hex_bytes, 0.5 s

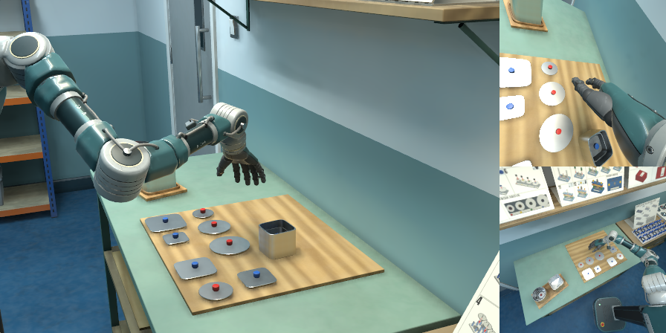R -55 542 1434, -9 99 -12, 32 14 94, 33, tips 68 88 87, 32 131 109, 6 140 114, -21 132 109, -46 111 95. Base. Camera 1510, -1 32 95, 100 2 0

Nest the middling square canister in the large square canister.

8008008008008008008258D767588777F75F87E80080080085E6FD89382076A86F800800800
